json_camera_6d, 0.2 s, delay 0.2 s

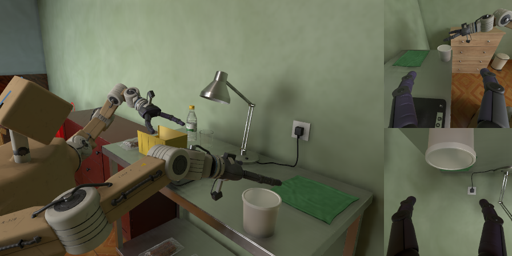R 183 125 773, 80 18 57, -53 -24 81, 126, tips 0 -74 146, 0 74 147. L -93 -5 1021, 67 53 -52, -70 19 -69, 126, tips 0 75 146, 0 -74 147. Camera 535, 1 -96 -28
{"right": {"position": [0.183, 0.125, 0.773], "rotation": [-0.281, 0.954, 0.102, -0.527, -0.242, 0.815], "gripper": 0.126, "thumb": [0.000, -0.074, 0.146], "index": [0.000, 0.074, 0.147]}, "left": {"position": [-0.093, -0.005, 1.021], "rotation": [0.265, -0.826, -0.497, -0.695, 0.193, -0.692], "gripper": 0.126, "thumb": [0.000, 0.075, 0.146], "index": [0.000, -0.074, 0.147]}}

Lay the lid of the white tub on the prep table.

{"right": {"position": [0.183, 0.148, 0.780], "rotation": [-0.281, 0.954, 0.101, -0.527, -0.242, 0.815], "gripper": 0.126, "thumb": [0.000, -0.074, 0.146], "index": [0.000, 0.074, 0.147]}, "left": {"position": [-0.092, 0.018, 1.028], "rotation": [0.266, -0.827, -0.496, -0.696, 0.192, -0.692], "gripper": 0.126, "thumb": [0.000, 0.075, 0.146], "index": [0.000, -0.074, 0.147]}}
